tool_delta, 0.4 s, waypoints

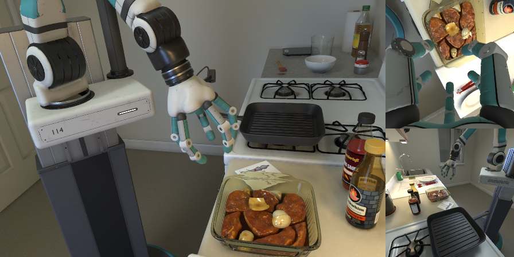R 10 325 561, 34 93 -13, 2 -15 -99, 83, tips 0 -56 147, 44 -14 147, 27 37 147, -27 37 147, -44 -14 147. Camera 1440, -4 45 89, 100 10 0

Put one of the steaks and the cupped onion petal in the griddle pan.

R544478655504475499478t500519500i492502499m495493499r505493500l508502499
